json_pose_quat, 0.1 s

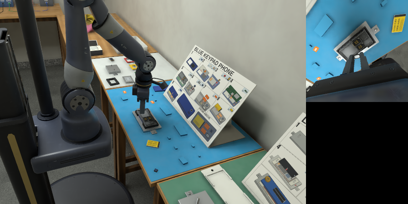R 320 0 863, 0 1 -100, -38 -93 -1, 20. Base. Camera -4 -788 1460, 36 76 -55, 92 -39 7
{"arm": {"position": [0.320, 0.000, 0.863], "rotation": [0.005, -0.982, 0.191, 0.002], "gripper": 0.020}, "base": [0.000, 0.000, 0.000]}

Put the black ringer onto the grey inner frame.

{"arm": {"position": [0.326, -0.038, 0.853], "rotation": [0.001, -0.999, 0.048, -0.001], "gripper": 0.019}}
